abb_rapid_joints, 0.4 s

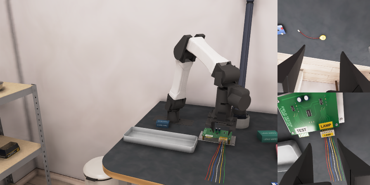R joints 48 17 98 67 91 48, 239 -53 66, -2 -4 -100, 0 100 -4, 54. L joints 1 18 82 73 91 2, 399 294 124, 11 2 -99, -2 100 2, 75. Camera 1215 23 530, -87 -38 -30, -39 92 -3
T_ROB_R: MoveAbsJ [48.2,16.5,98.4,67.3,90.6,48.5], vmax, fine, tool0;
T_ROB_R: g_MoveTo 54.0;
T_ROB_L: MoveAbsJ [1.4,18.4,81.6,73.5,91.3,2.3], vmax, fine, tool0;
T_ROB_L: g_MoveTo 75.0;

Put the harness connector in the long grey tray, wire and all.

T_ROB_R: MoveAbsJ [48.2,16.8,99.6,65.5,90.7,48.6], vmax, fine, tool0;
